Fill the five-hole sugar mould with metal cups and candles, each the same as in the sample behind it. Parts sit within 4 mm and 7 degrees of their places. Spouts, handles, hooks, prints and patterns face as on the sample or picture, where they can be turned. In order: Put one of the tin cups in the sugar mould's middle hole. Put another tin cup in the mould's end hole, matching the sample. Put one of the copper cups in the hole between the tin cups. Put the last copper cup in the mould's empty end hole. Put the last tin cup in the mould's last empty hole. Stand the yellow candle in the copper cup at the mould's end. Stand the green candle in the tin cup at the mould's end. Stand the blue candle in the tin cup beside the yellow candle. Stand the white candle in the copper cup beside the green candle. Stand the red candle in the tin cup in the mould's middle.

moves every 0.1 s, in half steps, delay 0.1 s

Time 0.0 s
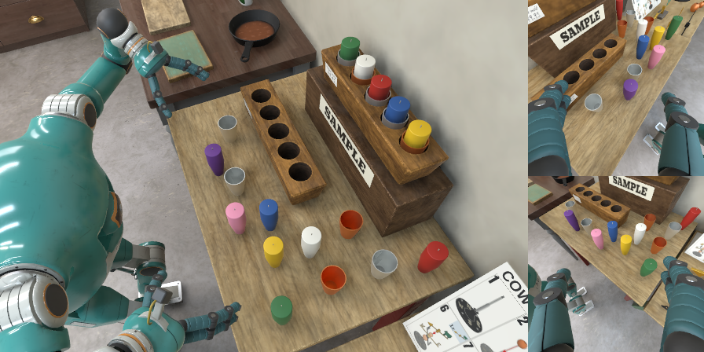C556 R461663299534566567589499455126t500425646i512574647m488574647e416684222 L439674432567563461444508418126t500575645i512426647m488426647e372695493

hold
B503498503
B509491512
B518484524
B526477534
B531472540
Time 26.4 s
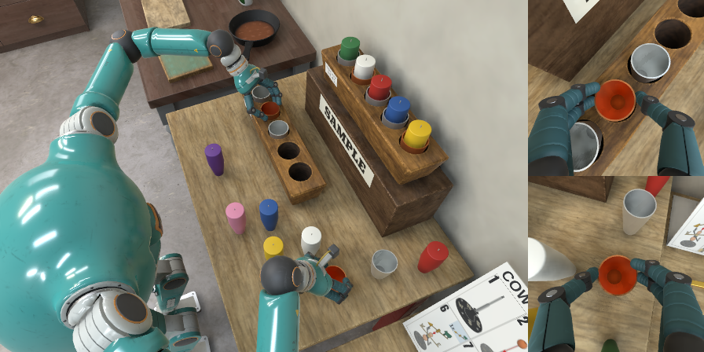C556 R528713323550582528560490420046t500468645i512528646m488535647e486688237 L493708449553581474446509416051t500535646i512469647m488464647e391673481

R502478501t500502500m500494499 L500500500t500499500i500501500m500501500
R502454501t500502500i500502501 L500494500t500501500i500500499m500499500
R501426503t500502500i500502501m500495500 L495474496t500502500i500498500m500498500
R499404506t500501500i500502501m500496500e525454523 L489454490500498500500t500504500i500496500m500496500
R496396518i500502500e535452538 L477442478497488501500t500506500i500491500m500494500
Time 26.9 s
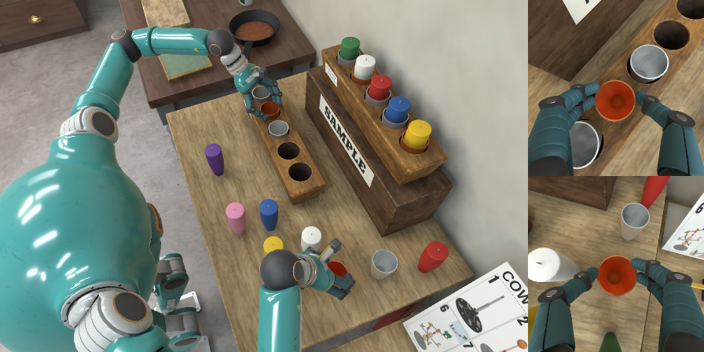C556 R528701324550582528560490421049t500466646i512530646m488535647e490681240 L492704448553581474446509416053t500536646i512469646m488463647e390670481

R493402534e543456555 L466438469495476502500t500511500i500486500m500490500
R486418558e545442569 L463444465495470502500m500493500
R484436577e542432577 L463452465494468504500
R482462591e537444581 L461458464491468505500
R480484601e533458590 L460460462492468503500
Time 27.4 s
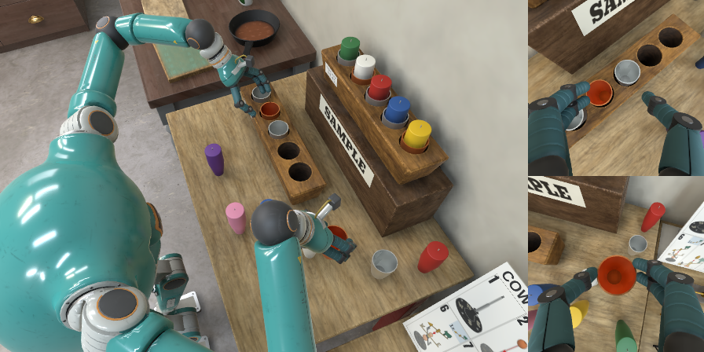C556 R525679338550582528560490420050t500466646i512531646m488535647e501665259 L483690440556582484468504405076t500547646i512455647m488454647e385658480

R478500604e530480602 L461466464495476502500
R478512604e524498604 L468474470496488500500
R476516604e516504602 L483488483497496501500
R476516604e509502599
R479518603 L500500500
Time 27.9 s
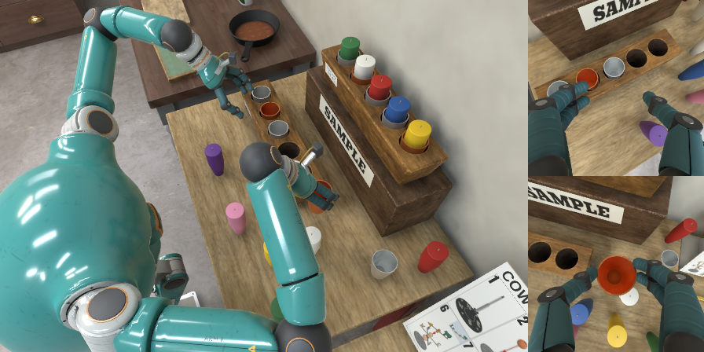C556 R519680367550582528560490421050t500466646i512531646m488535647e507663287 L475683433557582490482500402076t500547646i512454646m488454647e382654479

R480520601
R478520595
R480522586
R487520560
R492514536
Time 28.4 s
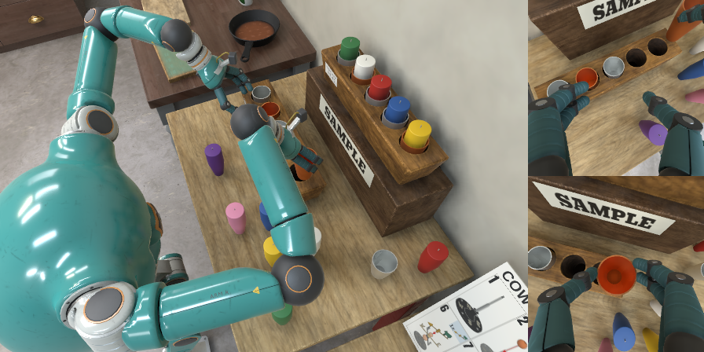C556 R514686394550582527560490420050t500466646i512531646m488535647e505665310 L475683433556582490482500402076t500547646i512454646m488454647e382654479

R496510518
R498508508
hold
hold
hold
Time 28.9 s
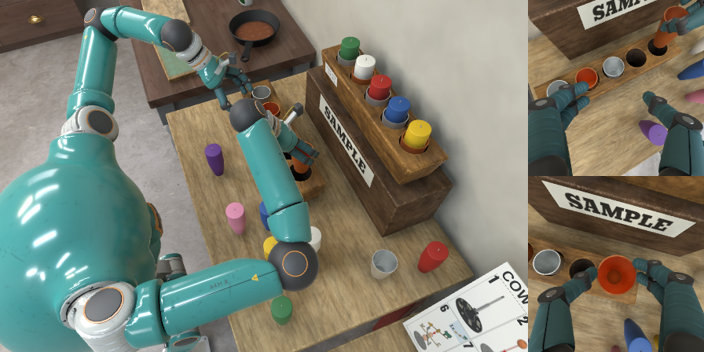C556 R513688396550582528560491421050t500466646i512531646m488535647e504666312 L475683433556582490482500402076t500547646i512454646m488454647e382654479

R499518497e502504490
R497540497
R497556497
R496564498
R498554499
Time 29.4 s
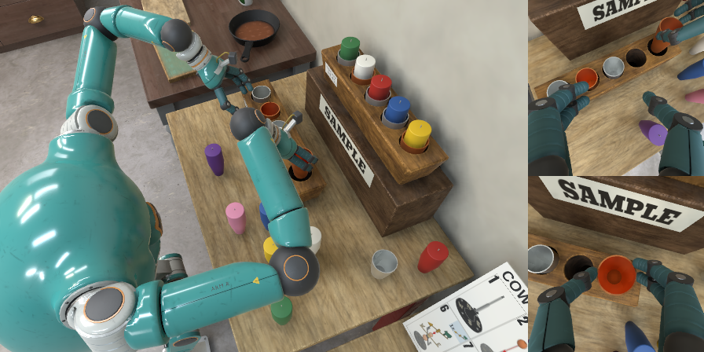C556 R513699395550582528560491420050t500466646i512531646m488535647e505672310 L475683433556582490482500402076t500547646i512454646m488454647e382653479

R500544500
R500532500
R498522499
R498512499
hold
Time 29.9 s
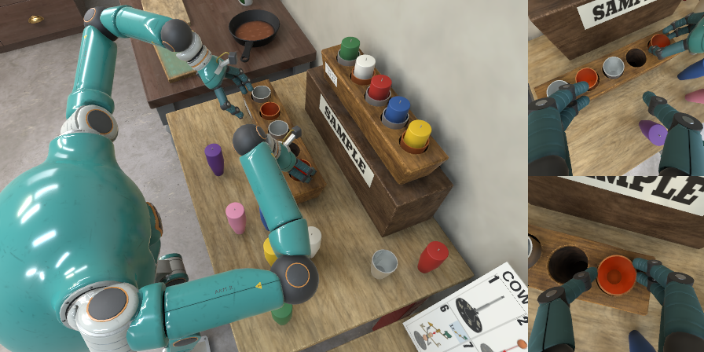C556 R513707395550582528560491420050t500466646i512531646m488535647e505677309 L475683433556582490482500402076t500547646i512454646m488454647e382653479

hold
Rt500501500m500498500
R503494499t500499500m500499500e503490499
R507476494t500498500i500502500m500502500e504480495
R511458485t500497500i500503500m500503500e505474489
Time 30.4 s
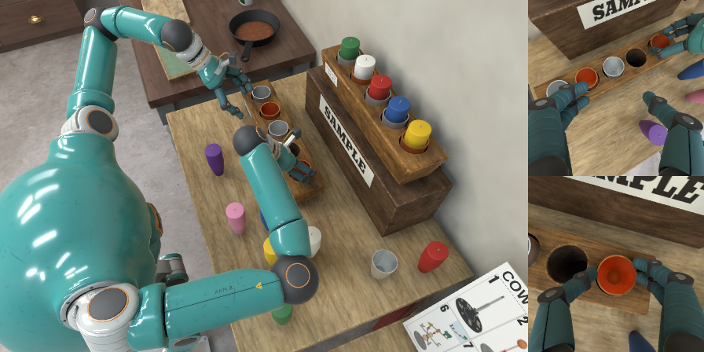C556 R513705395550582528560491420052t500464646i512531646m488535647e505675309 L475683433556582490482500402076t500547646i512454646m488454647e382654479

R526454463t500496500i500505500m500505500e509476467
R543462441500502500500t500492500i500510500m500509500e512482441
R556476427500506500500t500490500i500513500m500509500e511490424
R559488420501508498500i500510500e507496417
R560500418501508498500e504504416
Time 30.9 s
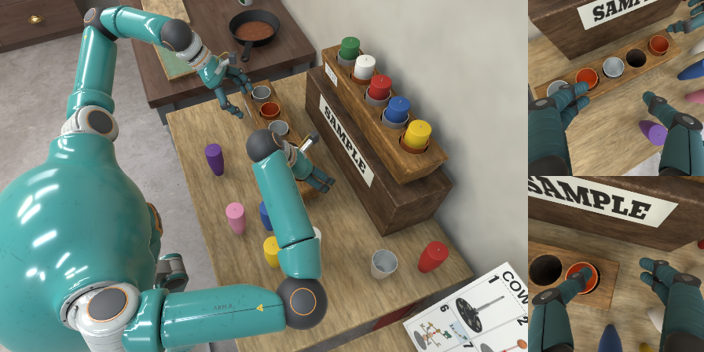C556 R525697379552581527557491418073t500454646i512544647m488545647e507671293 L475683433557582490482500402076t500547646i512454646m488454647e382653479

R559504420500506500500e499506418
R562508419500508500500e494504418
R562508419501508498500e490502418
R560510418501508498500e486502425
R559508421501508498500e484500431
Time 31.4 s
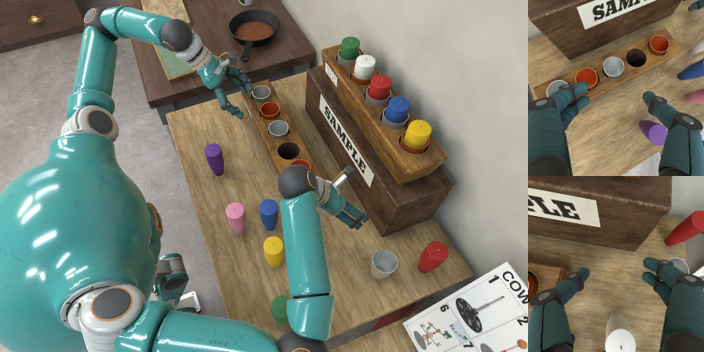C556 R542698356554581524551491415076t500453646i512546646m488546647e505672270 L475683433556582490482500402076t500547646i512454646m488454647e382653479

R559514420501508498500e480500433
R559518420500508500500
R554520426500506500500
R544524439501504498500
R530524459
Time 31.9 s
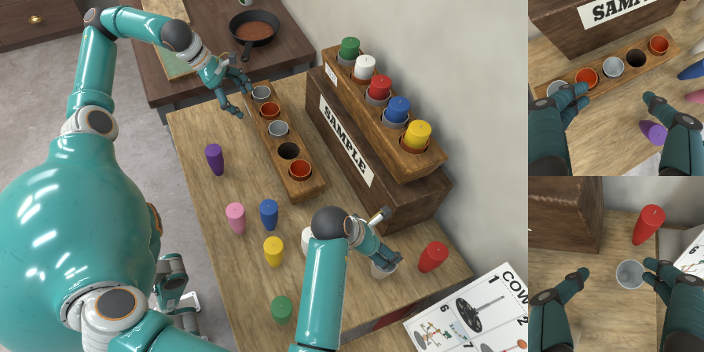C556 R556703336556580521546491412076t500453646i512546646m488546647e499673254 L475683433556582490482500402076t500547646i512454646m488454647e382653479

R517520477
R508514493
R503510497
R500506500
hold
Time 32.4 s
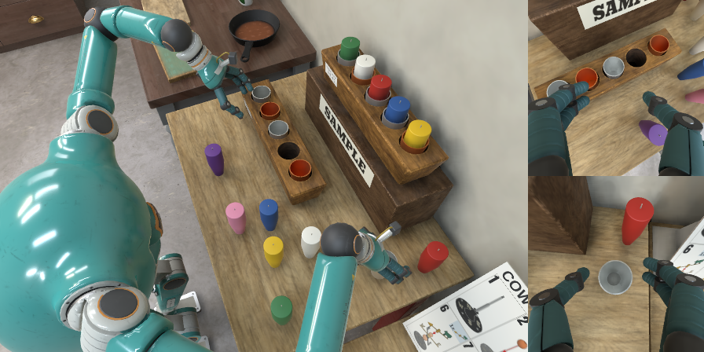C556 R559707332557580521545491411076t500453646i512546646m488546647e498674252 L475683433556582490482500402076t500547646i512454646m488454647e382653479

hold
hold
R499514502t500504499i500496500m500497499
R499526502t500512499i500488500m500489499
R500530500t500512500i500488500m500489500
R500522500t500502500i500499500m500498500
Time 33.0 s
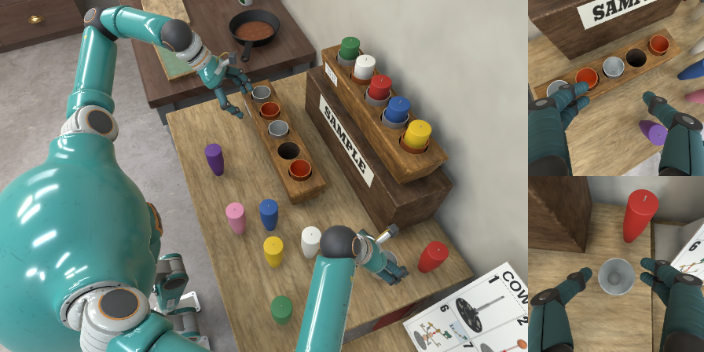C556 R559712333557580521545491411056t500463645i512536647m488537647e498676252 L475683433556582490482500402076t500547646i512454646m488454647e382653479

R497512501t500506500i500496500m500495500
Rt500501500i500499500m500499500
Rt500507499i500494499m500495499
Rt500501500i500497500m500497500
Rt500504500i500497500m500497500
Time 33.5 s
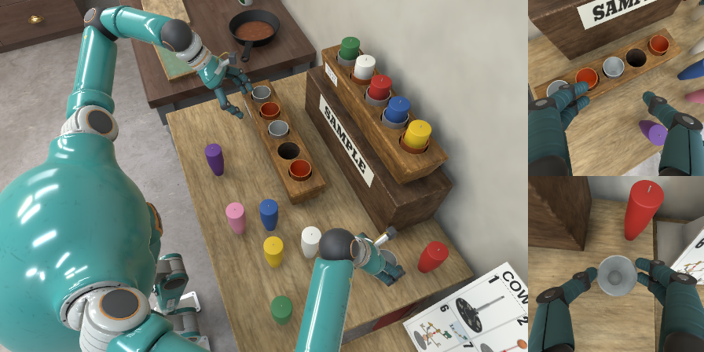C556 R559713333557580521545491411051t500466645i512533646m488536646e498677252 L475683433556582490482500402076t500547646i512454646m488454647e382653479

Rt500508499i500495500m500493500
Rt500512498i500493499m500491499
R502496501t500508498i500496499m500493499
R499478502t500506499i500498500m500491499
R494456508t500504499i500501500m500493499e506476507
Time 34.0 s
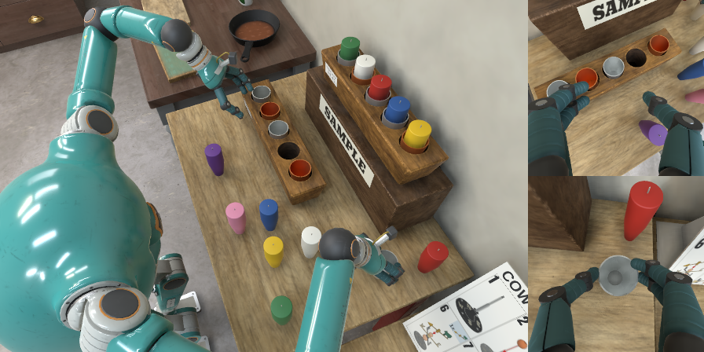C556 R559711333557580521545491411046t500469645i512528646m488536647e498676252 L475683433556582490482500402076t500547646i512454646m488454647e382653479

R484436526500496500500t500502500m500494499e511468518
R474426543500490500500t500501500i500502500
R461432561499482502500m500495499
R453446573499478502500t500501500i500502501
R447460581500476500500m500496500
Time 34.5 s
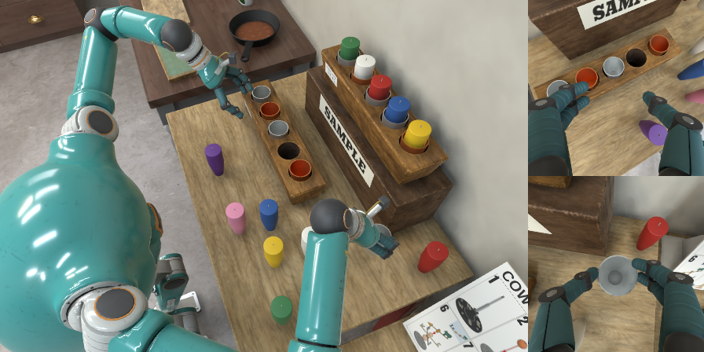C556 R549693348553580528558491419049t500467646i512531646m488536647e502670261 L475683433556582490482500402076t500547646i512454646m488454647e382654479

R444470582500474500500e517488554
R443476584500470500500i500501500m500497500e514488551
R445478585500468500500
R445480585500468500500
R443480586502470501500
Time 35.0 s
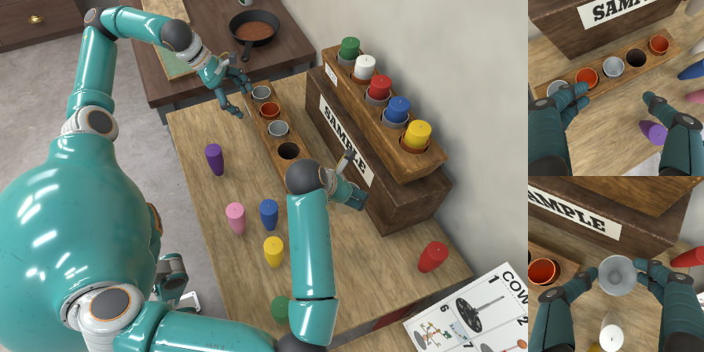C556 R535687370544580541576490436050t500467646i512532647m488536647e506667276 L475683433556582490482500402076t500547646i512454646m488454647e382654479

R443480584502470501500
R445480585500468500500t500501500e504488563
R445482585500470500500e500486571
R443484586500472500500e497488573
R444488587502474501500e494494570
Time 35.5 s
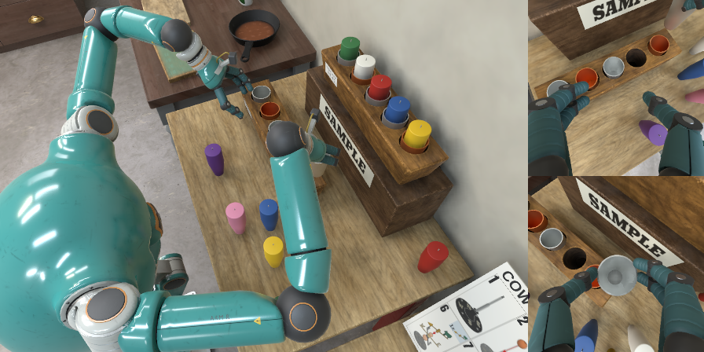C556 R519682394530580551591491460050t500466646i512532647m488536647e507665295 L475683433556582490482500402076t500547646i512454646m488454647e382653479

R445494585502476501500e490496568
R449510578500478500500
R455522568501482498500
R472528542503490499500
R487528518502496501500
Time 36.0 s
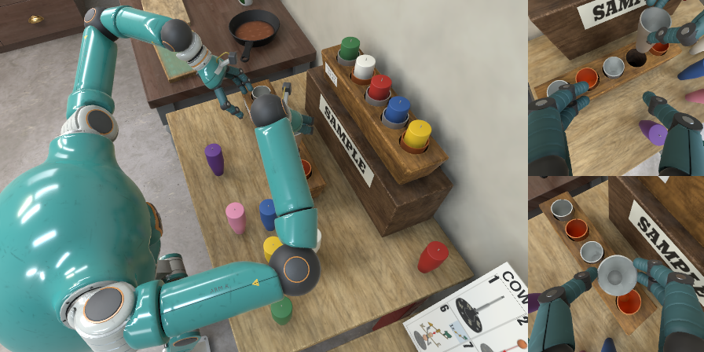C556 R506685413521580556597491477050t500466646i512532647m488536647e505666311 L475683433556582490482500402076t500547646i512454646m488454647e382653479

R496522505
R499512502
R500504500
hold
hold
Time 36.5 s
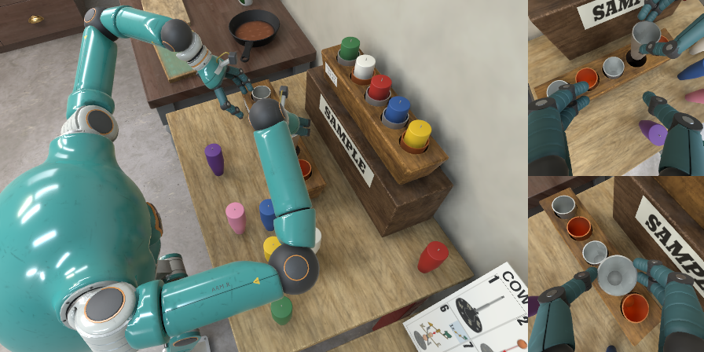C556 R506688414520580557597491478050t500466646i512532647m488536647e505668311 L475683433556582490482500402076t500547646i512454646m488454647e382653479

hold
R498518499
R496538498
R498556499
R498562499
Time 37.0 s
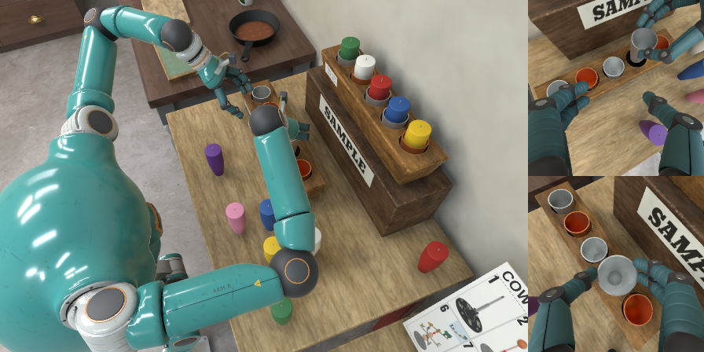C556 R505697414520580556597491477050t500466646i512532647m488536647e505673310 L475683433556582490482500402076t500547646i512454646m488454647e382653479

R498556499e501524494
R498542499
R500530500
R500522500
R500512500
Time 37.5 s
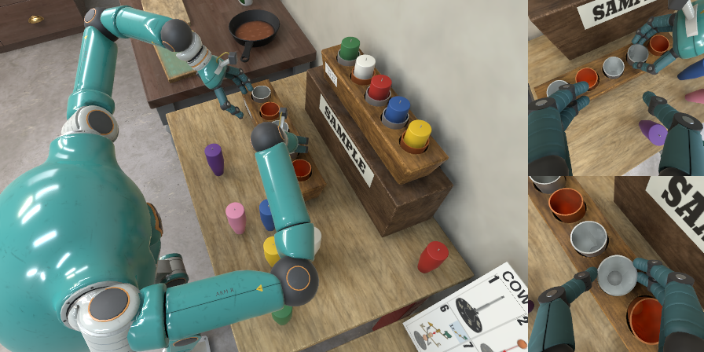C556 R505707414521580557597491477050t500466646i512532647m488536647e505679309 L475683433556582490482500402076t500547646i512454646m488454647e382654479

hold
hold
Rm500498500 Lt500496500i500504500m500503500
R501494498t500501500m500499500 Lt500495500m500504500
R508478488t500499500i500501500m500501500 Li500504500
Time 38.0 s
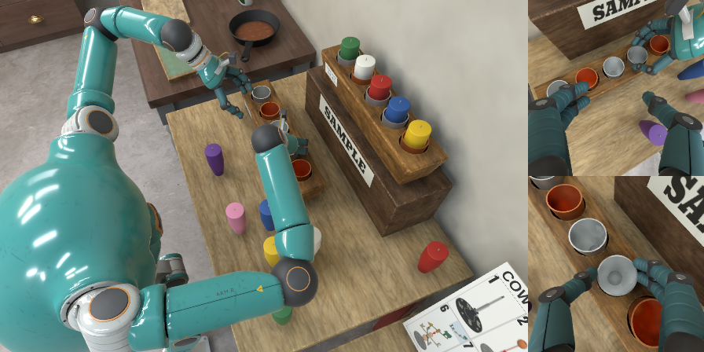C556 R505707414520580557597491477050t500466646i512532647m488536647e505679309 L475683433556582490482500402072t500545646i512457646m488456647e382654479

R520462476t500497500i500503500m500502500 L502500496t500499500m500501500
R538456456500504500500t500496500i500504500m500504500 L505504476500504500500t500494499i500505500m500504499
R556456436499508502500t500496500i500505500m500505500 L511508452500508500500t500498499i500502500m500501499
R563462426499512502500t500489500i500512500m500511500 L516512428500514500500t500501500i500499500m500501500
R565468422499514502500i500511500m500508500e508480431 L520514410500518500500t500503500i500498500
